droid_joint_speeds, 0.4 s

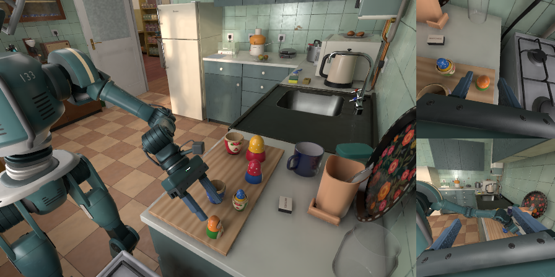R joints 34 25 4 138 -81 76 -21, 328 -82 383, 18 98 -7, 95 -16 26, 110. L joints 48 27 -49 97 -158 77 46, 613 141 96, 71 -4 -70, -5 -100 0, 54. Torso joints 441. Camera 821 -163 514, -47 71 -52, 85 53 -4

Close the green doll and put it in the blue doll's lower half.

[0.00, 0.00, 0.00, 0.00, 0.00, 0.00, 0.00, 0.00, -0.01, 0.00, 0.00, 0.00, 0.00, -0.02, -0.01, 0.51, 0.000]
